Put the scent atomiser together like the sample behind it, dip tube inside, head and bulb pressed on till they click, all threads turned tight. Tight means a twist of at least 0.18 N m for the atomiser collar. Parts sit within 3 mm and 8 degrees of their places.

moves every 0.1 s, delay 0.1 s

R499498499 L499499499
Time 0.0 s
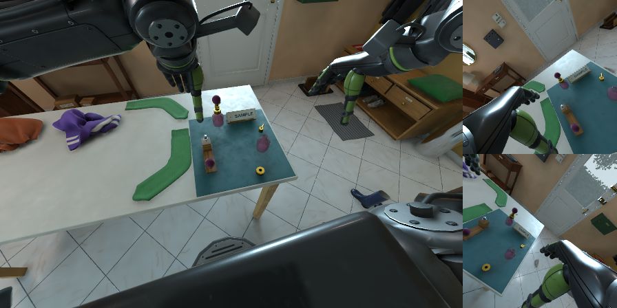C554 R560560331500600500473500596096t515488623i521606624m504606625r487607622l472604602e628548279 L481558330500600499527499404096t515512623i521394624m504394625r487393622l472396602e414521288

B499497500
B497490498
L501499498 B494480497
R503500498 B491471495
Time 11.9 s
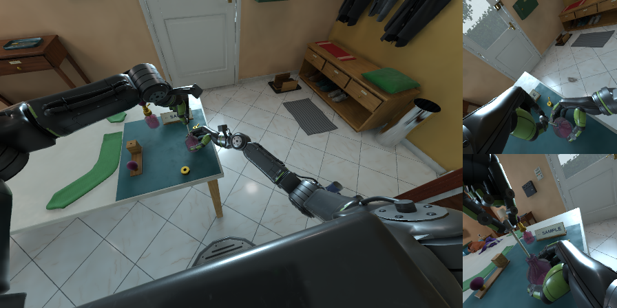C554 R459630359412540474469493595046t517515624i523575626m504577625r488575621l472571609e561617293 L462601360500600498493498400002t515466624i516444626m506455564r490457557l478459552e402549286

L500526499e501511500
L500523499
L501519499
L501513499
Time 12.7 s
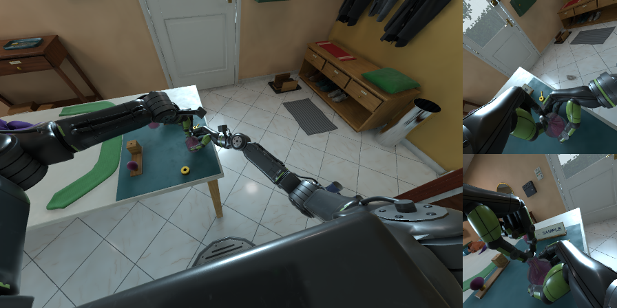C554 R459631359412540474469493595046t515515624i521575626m504577625r488576621l472571609e561617293 L463616360501600498493498400002t515466624i516444626m506455564r490457557l478459552e403558286

L500499499
hold
Rt500542486m501485496r501494499
hold
L500499499
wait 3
L499500498
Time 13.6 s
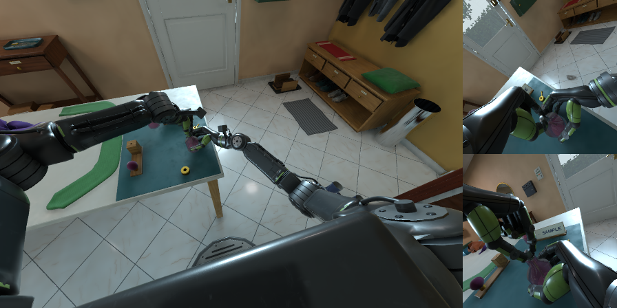C554 R459631359412540474469493595046t515515624i522575626m505577625r488576621l472571609e561617293 L462616360500600498493498400002t515466624i516444626m506455564r490457557l478459552e403558286

L499501498
L499501498
Lt502493498
hold
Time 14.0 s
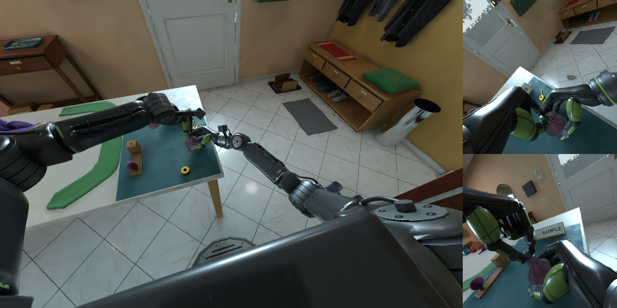C554 R459631359412540474469493595046t515515624i522575626m505577625r488576621l472571609e561617293 L462616359501600498493498400002t515466624i516444626m506455564r490457557l478459552e402558285

hold
Lt502494499i501504499m500501501
Lt501505501i500490502m500505508
Lt500520503i500474503m498494538r500501502l500500501
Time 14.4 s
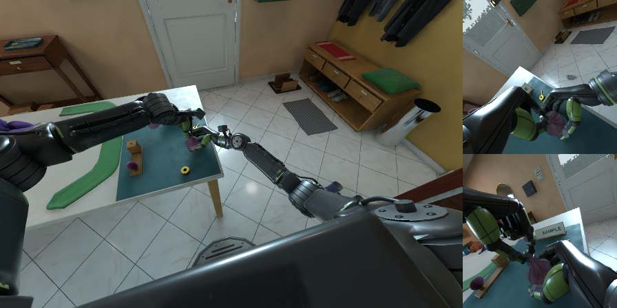C554 R459631359412540474469493595046t515515624i522575626m505577625r488576621l472571609e561617293 L462616359501600498493498400002t516466624i516443626m506456565r490457557l478459552e402558285

Lt499537501i504463502m498466556r500500504
Lt499539498i505465498m498442547r500501504l501502505
Lt500526496i506477496m501450522l500501503
Lt500513497i504487497r500500502
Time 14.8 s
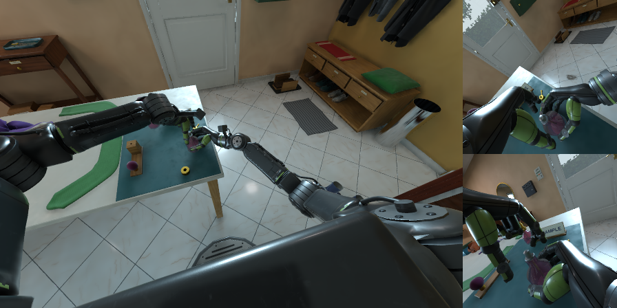C554 R459631359412540474469493595046t515515624i522575626m505577625r488576621l472571609e561617293 L462617359500600498493498400080t515504625i520403627m504416625r490458561l479460555e402558285

Lm502485499r500500502l500500502
Rt501542486i497477493r500495499
L501497499t500493501i501506501m500505500r500501504l501501503
L501484497t500484501i500512501m500513500
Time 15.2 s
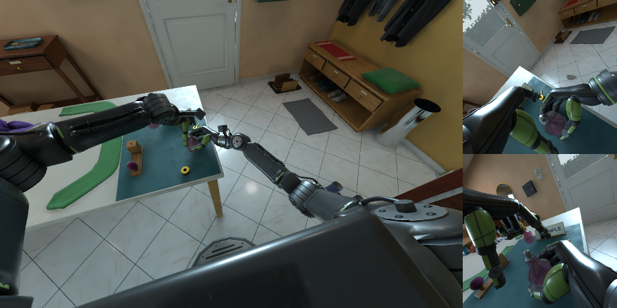C554 R459631359412540474469493595046t515515624i521575625m505577625r488576621l472571609e561617293 L462616359500600498493498400096t515512623i523395624m506395625r490459563l478461558e402558285

Rt502543486 L500471493i500513500m500513500r500501502
L498474478t500488500i500511500m500512500e485485490
Rt502544485i499476493m500484496 L496488460t500488500i500512500m500512500e479493483
L495509454500500500500t500493500i500511500m500510500e478504480
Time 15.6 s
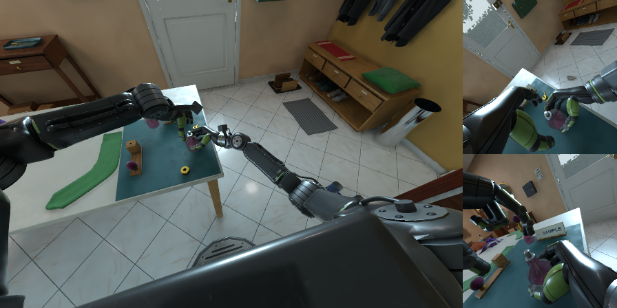C554 R459630359412540474469493595046t515515624i520575625m505577625r488576621l472571609e561616293 L461607352500600498493498400068t515494624i524411625m506412625r490460566l479461559e399553283

L495525458t500495500i500505500m500505500
L496538463500500500500t499500500i501500500m500501500
L497540469t500495500i500501500m500502500r500500499l500500499
Rt503543486i499477494m500485496 L498536474t500499500i500501500m500501500r499500500l500499500
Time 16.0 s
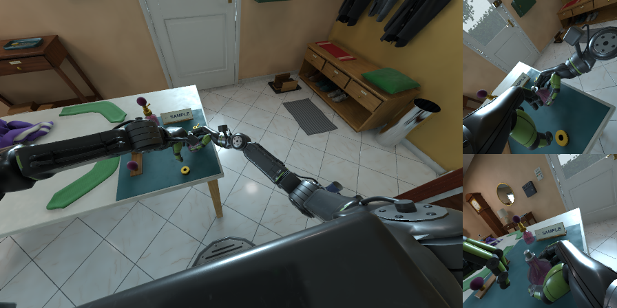C554 R459631359412540474469493595045t515515624i520575625m505577625r488576621l472571609e561617293 L459619335500600500493500400055t515488624i524418625m506419625r490460566l479461559e390559275

L498528480t500495500i500504500m500503500r500500499l500499499
L499516488t500501500i500501500m501500500r500500501l500500501
Lt500501500m500499500
Lm500499500
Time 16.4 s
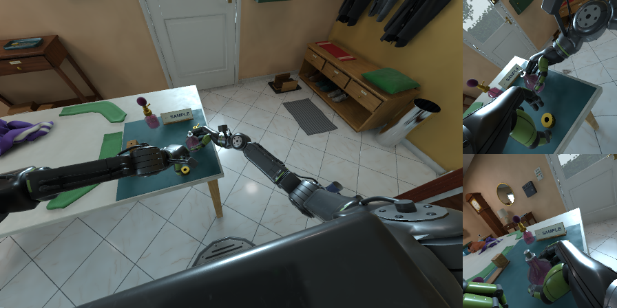C554 R459631359412540474469493595045t515515624i520575625m504577625r488576621l472571609e561617294 L458629328501600500494500400049t515485624i524421625m507421625r490460566l478461559e388566270

L501499500
L500500500
L499503501e500498501
L498507503501501501500
Rt502542487r501495500 L499512502
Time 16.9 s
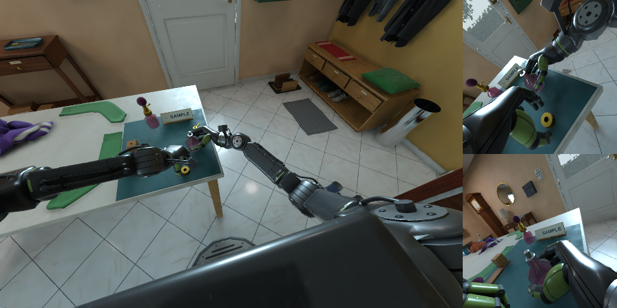C554 R459631359412540474469493595045t515515624i520575625m504577625r488576621l472571609e561617294 L458630329500600500494500400051t515486624i524420625m506420625r490460567l478461560e388566270

L500515501
L500513500
L501510499
hold
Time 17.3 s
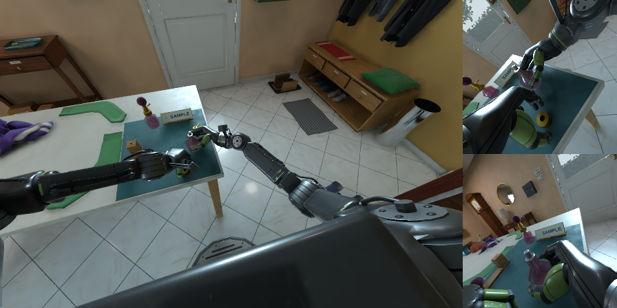C554 R459631359412540474469493595046t515515624i520575625m504576625r488576621l472571609e561617293 L458636329500600500493500400051t515486624i524420625m506420625r490460567l478461560e389569270

L500501499
hold
hold
Lt500495500i500505500m500505500
Lt500488500i500512500m500512500
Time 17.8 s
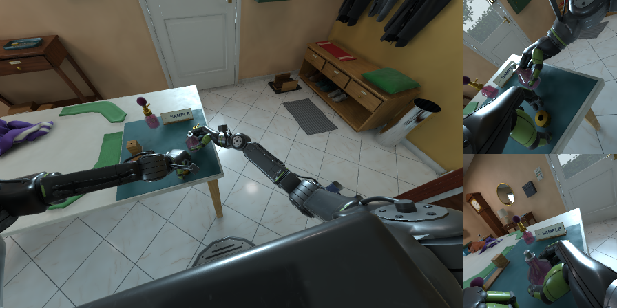C554 R459631359412540474469493595046t515515624i520575625m504577625r488576621l472571609e561617294 L457637329500600500493500400051t515486624i524420625m506420625r490460567l478461560e389570270

Lt500488500i500512500m500512500
Lt500496499i500502499m500502499r500500499
Lt502477493i499511497m500510496r500500498l501500498
Lt504460482i497521493m499519491r500500497l501500497
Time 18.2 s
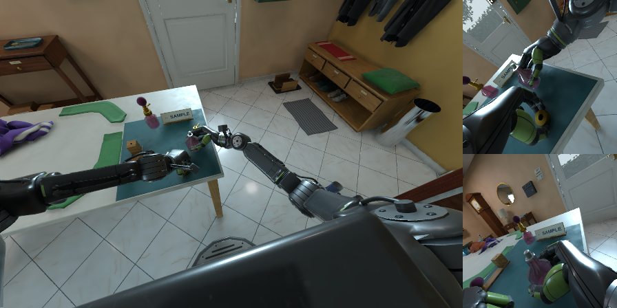C554 R459631359412540474469493595046t515515624i520575625m504577625r488576621l472571609e561617294 L457637329500600500493500400030t515476624i524430625m506430625r490460566l478461560e389570270

Lt507448469i496530488m499528487r500500497
Lr500500497l501500497
L501497500500499500500t507453472m501525488r500500497
L501485500500495500500t506458478i493524491m505520491r500500497l501500498
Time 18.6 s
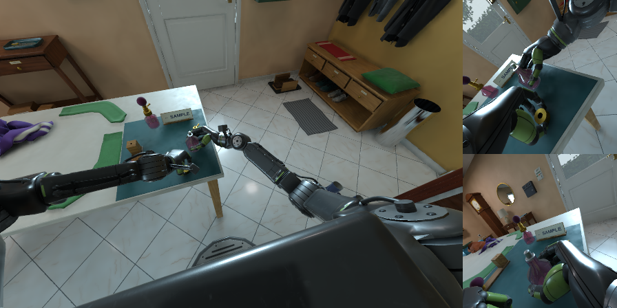C554 R459631359412540474469493595046t515515624i520575625m504577625r488576621l472571609e561617294 L457637329500600500493500400019t514468622i528433625m500437623r490460562l479461556e389570270

L501470501500489500500t506466484i492522492m505516493r500500497l500500498e502487508
L502461504500484500500t504474489i492519494m502514494l500500498
L502460507500482500500t504481493i495517495m500509496r500499497l500500498
L503461513500482500500t503488497i496512497m500505498l500499498
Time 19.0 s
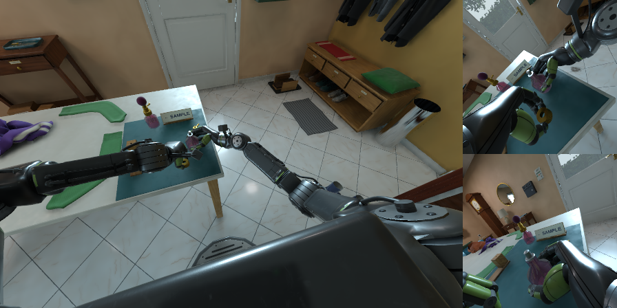C554 R459630359412540474469493595046t515515624i520575625m504577625r488576622l472571609e561617294 L458624331500600500512500401021t515469623i525430626m506436624r490460559l479461553e390566273

L504464519500482500500t502496499i497508498m500500499r500499497l500499498
L505472526500482500500t500499500i499506499m501498500l500499498e524487524
L505480532500482500500t500499500i499505499m501496501r499499499l500499499e528488525
L505485536500481500500t500495499i499508498m500499500r499498501l500499501
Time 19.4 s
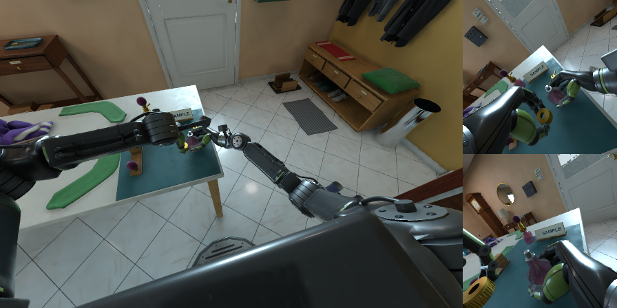C554 R459631359412540474469493595046t515515624i520575625m504576625r488576622l472571609e561617294 L459611340500600500539500408026t516473624i524431625m506434624r491459556l479460551e398560282

L505489537501481501500t501488497i499509498m499505499
L505491535501483501500t502480494i499512497m499509497
L505493530501486500500t503475491i498514496m500510496r500500499
L503496517501492500500t503473490i498516495m500509496r500500499l500500499
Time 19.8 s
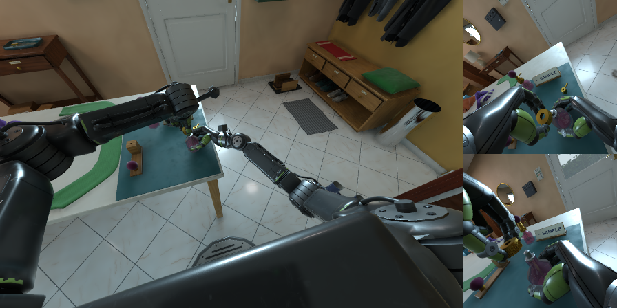C554 R459630359412540474469493595046t515515624i520575625m504576625r488576622l472571609e561617293 L461607356500600499562499422024t515473624i524432625m506436624r490457557l478459552e412558291

L500497505501497500500t503475492m500509497l500499499
Lt502480494i498514496m500507498r500499499
L499499499t502484496i498512497m500505499
Lt502487497i498509498m500503499
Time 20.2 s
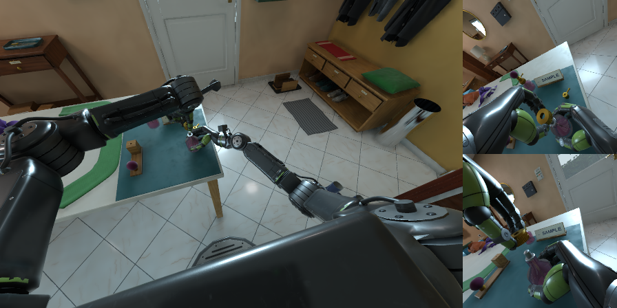C554 R459630359412540474469493595046t515515624i520575625m504576625r488576622l472571609e561617293 L461606359500600500566500425023t515472624i524432625m506436624r490457556l478458551e416558294

Lt502490497i499508498m500502499
L500502498500500501500t502492499i499507499m500501500
L499509497500500502500t501493499m500501500
L499515497t501490498i499508498m500502499
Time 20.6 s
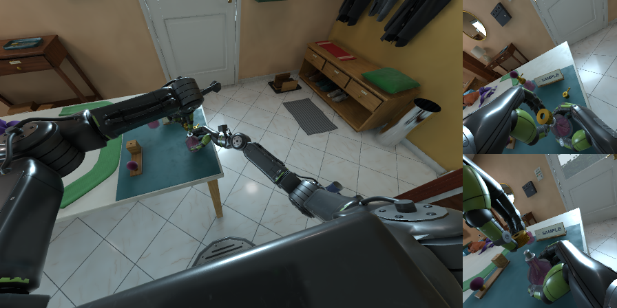C554 R459630359412540474469493595046t515515624i520575625m504576625r488576622l472571609e561617293 L461608359499600500566501425025t515473624i524432626m506435625r490457556l478458551e417558294

L499517498t501491498i499507498m500502499e500506499
Rt503542486i500478494m500485495r499495499 L499515499t501493498i499506498m500501499
L500510499t501494498m500499500
L500507499t501493498r500500501l501501501
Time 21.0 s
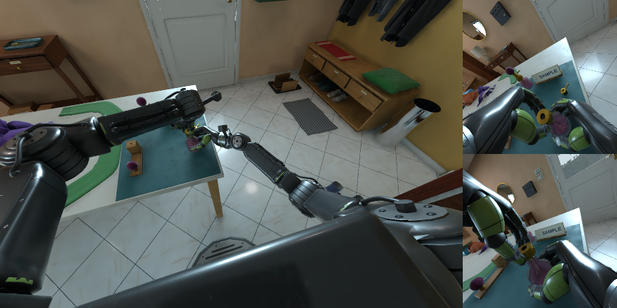C554 R459631359412540474469493595046t515515624i521575625m504576625r488576621l472571609e561617293 L461615358498600500566501425025t515474624i523432625m506435624r490457556l478458551e417561293

Rt503544485i499476493m501484495 L500503500t501489498i499507499m500502500
L500501500t502484496i499510498m500505499
Rt503545484 L501500499t503480495i499512497m500507498r500500499
L502500498t503483495m500506498l500500499
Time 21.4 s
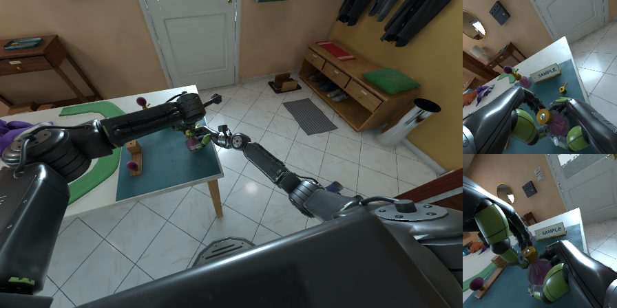C554 R459631359412540474469493595045t515515624i521575625m505576625r487576621l472571609e561617293 L461617358498600500566501425024t515473624i524432626m506436625r490457557l478459552e417562293

L501499497t502486496i499511497m500504498
L500499497t502489497i499509498m500503499l500499499
L498499498t502491498i499508498m500502499
L498500500t502492498
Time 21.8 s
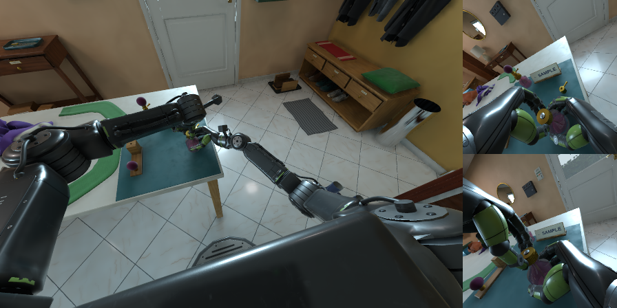C554 R459631359412540474469493595045t515515624i521574625m505576625r487576621l472571609e561617293 L461617358498600500566501425024t515473624i524432626m507436624r490457556l478458551e417562293

L499500501m499502500
L500500501
L501503500
L501504499
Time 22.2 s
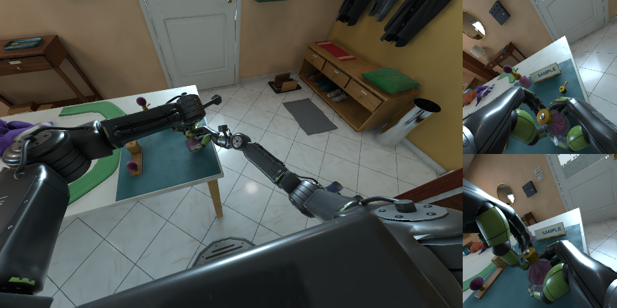C554 R459631359412540474469493595045t515515624i521575625m505576625r487576621l472571609e561617293 L461618358498600500566501425025t515474624i524432626m506436625r490457556l478458551e417563293

hold
Lt502489498i498508498
L500501499t502487497i498509498m500503499
Lt502485497i498510498
L500501499500502501500t502486497
L500501499500507501500
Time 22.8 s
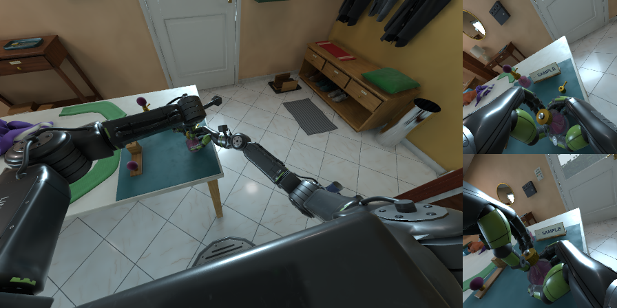C554 R459631359412540474469493595045t515515624i521575625m505576625r487576621l472571609e561617293 L461618358498600500566501425024t515473624i523432626m506436625r490457556l478458551e417563293

L500501499500513500500i499510497
L500502499499519499500
L500502499499525500500e480497490
L500502499499531500500
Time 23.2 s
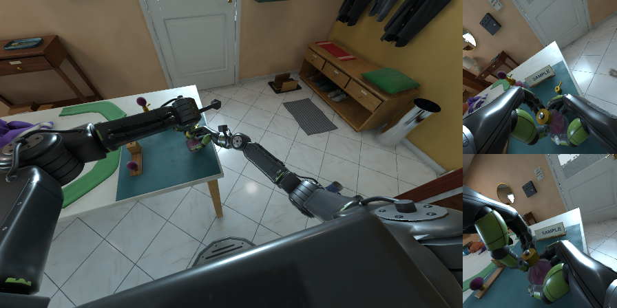C554 R459631359412540474469493595045t515515624i521574625m505576625r487576621l472571609e561617293 L461618358498600500551501414024t515473624i523432626m506436625r490457556l478458551e413563291

L500502498499536500500
L500501498499541499500e476495485
L501501498499542499500
L501501498499541500500e485491490
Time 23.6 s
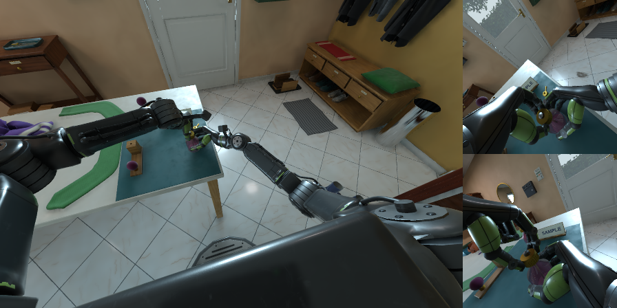C554 R459631359412540474469493595045t515515624i521574625m505576625r487576621l472571609e561617293 L461618359498600500501500400024t515472624i524432626m506436625r490457556l478458551e402560285

L500501498499539500500t501489497
L500501498499537500500
L500501498500535500500
Rt503544485i499477494r501495500 L500501498500532500500
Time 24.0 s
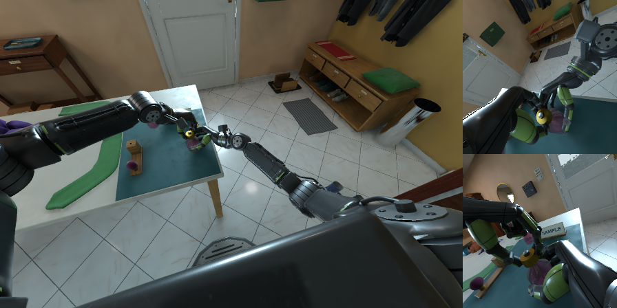C554 R459630359412540474469493595045t515515624i521574625m505576625r487576621l472571609e561617293 L461618359499600500445499416024t515472624i524431626m505435625r490457556l478458551e398558282

L499501498499529500500e509507506
L500501498499522500500
L500501497500511500500
Rt502543486i499478494m500485496
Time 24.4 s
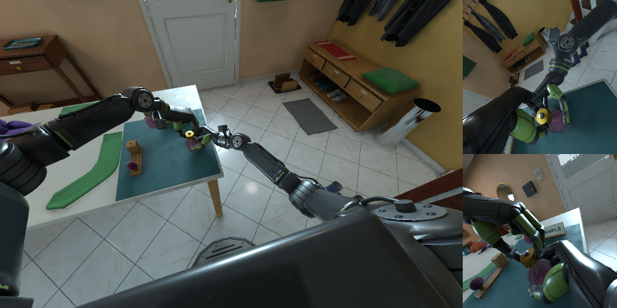C554 R459631359412540474469493595045t516515624i521574625m505576625r488576622l472571609e561617293 L461618359500600500416500446024t515472624i524431626m505435625r490457556l478458551e401561284

hold
L499501498499500500500
hold
hold
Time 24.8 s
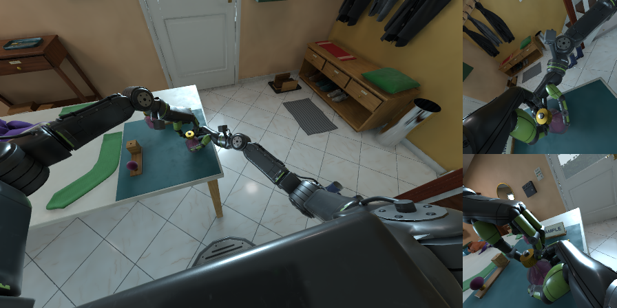C554 R459631359412540474469493595045t516515624i522574625m505576625r488576622l472571609e561617293 L461618359500600501415500448024t515472624i524431626m505435625r490457556l478458551e401561284

L500499499500500500500
hold
hold
hold
L500499499
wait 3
L500500498500499500500t501492498i499508498
L500501497500497500500t500498500i500502500m500501500
L500501497500493500500t500501500i500499500m500499500
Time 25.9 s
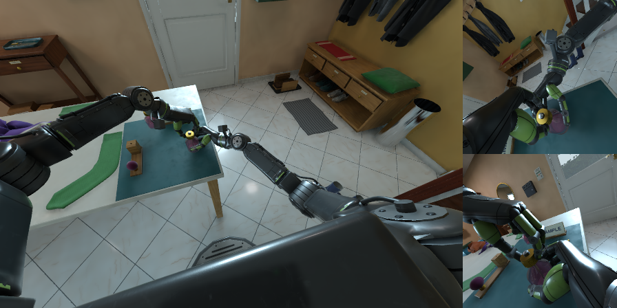C554 R459631359412540474469493595045t516515624i522574625m505576625r488576622l472571609e561617293 L461618359500600501415501447024t515473624i524431626m506436625r490457556l478458551e401561284

L500500498499487500500t501503500i500496500m500497500
L500500498499477500500t501505500i500495500m500494500
L501500498500470500500t501509500i500491500m500489500r500500503l500501501
L502499499501467499500t500507500i500496500m501490500r500501504l501502505e497492499
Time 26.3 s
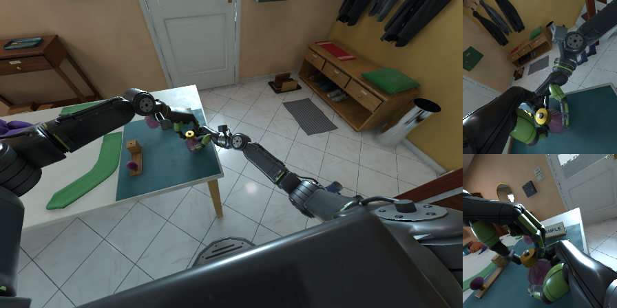C554 R459631359412540474469493595045t516515624i522574625m505576625r488576622l472571609e561617293 L461618359500600500428500430031t515476624i524427626m505431625r490457556l478458551e399559283

L502498500500465499500m501495500r500504505l500502504
L502498500500464500500m501500500r500502505l501502506
L503499500500460500500i500501500r500500504
L502500500500455499500m500501500r500499503l501500504
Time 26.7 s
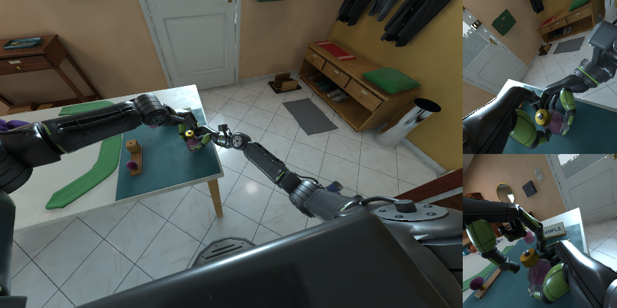C554 R459630359412540474469493595045t516515624i522574625m505576625r488576622l472571609e561617293 L462618359500600500473500404044t515482624i524423626m506423625r490460562l478460556e400556284

L502499500501452499500r500500502l500500502
L502498500501452500500r500500502
L501498500500452500500e539504520
L501499500500451500500r500500501
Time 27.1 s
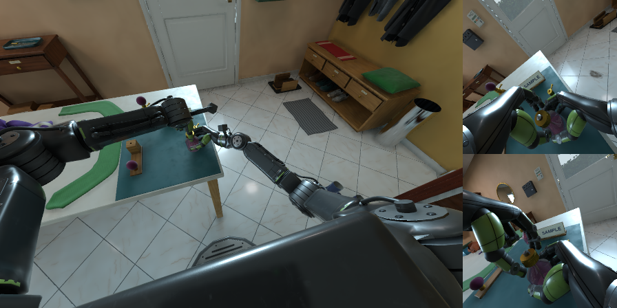C554 R459630359412540474469493595045t516515624i522574625m505576625r488576622l472571609e561617293 L462617359500600501542501409044t515483624i524424626m506424625r490459565l479461559e410559290

L501499500500451500500
L501500499500452499500
L501499498500457499500e543502511
L500499498500464500500
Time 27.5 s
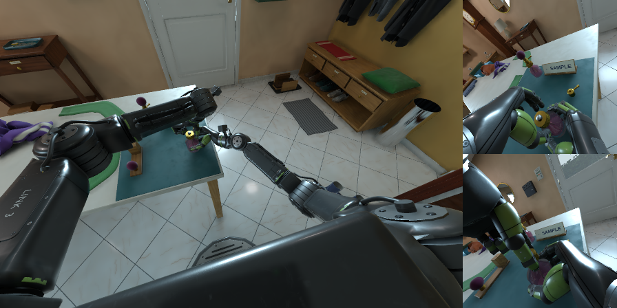C554 R459631359412540474469493595045t516515624i522574625m505576625r488576622l472571609e560617293 L462618359500600501592500461044t515483624i524424626m506424625r490459566l478461559e429563297

L500499499501477500500
hold
L499499499500499500500
hold
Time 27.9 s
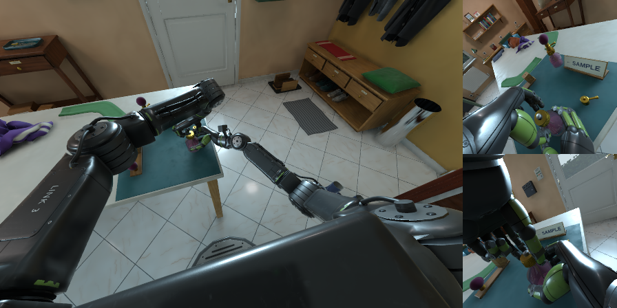C554 R459631359412540474469493595045t516515624i522574625m505576625r488576622l472571609e560617293 L462618359500600501600500496044t515483624i524424626m506424625r490459566l478461559e439563299

Lt500497500i500505500m500504500
Lt500488500i500513500m500512500
Li500513500m500512500
Lt500490500i500507500m500506500
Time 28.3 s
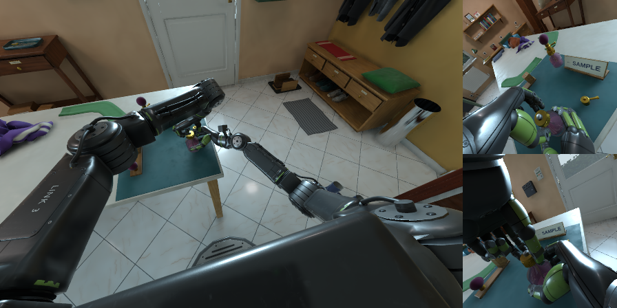C554 R459631359412540474469493595045t516515624i522574625m505576625r488576622l472571609e561617293 L462618359500600500600500496035t515479624i524429626m506429626r490459566l478461559e439563299

Lt500500499i499502499m500501499
Lt501494498i499504498m500503498r500500498l500500498
Lt501490497i499506498m499506497r500500497l501500497
Lt501489497
Lt501488497i499508498m500507498r500500497l501499497
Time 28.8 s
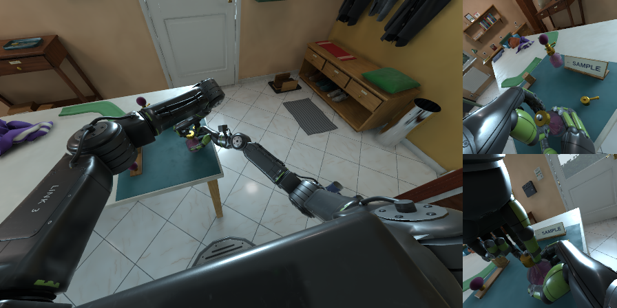C554 R459631359412540474469493595045t516515624i522574625m505576625r488576622l472571609e561617293 L462618359500600500600500496026t515474624i524434626m506432625r490459564l479461558e439563299

L500499499500507500500r500500497
L500499499500516500500l500500498e485496499
L499499498499527500500r500500497l500500498
L499499498499535500500
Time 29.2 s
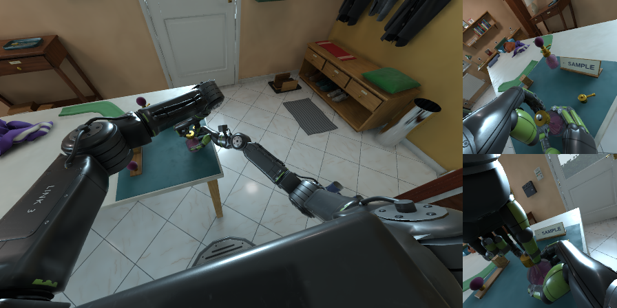C554 R459631359412540474469493595045t516515624i522574625m505576625r488576622l472571609e561617293 L462618359500600500599500484025t515474624i524434626m506433625r490460561l479460555e436562299

Rt503542487i498478494m500485496r501494499 L499499498500541500500r500499497l500499498e461492491
L499499498500545500500
L498499498499546501500
L498500498499546501500t499489497r499499498l500499499e461492482
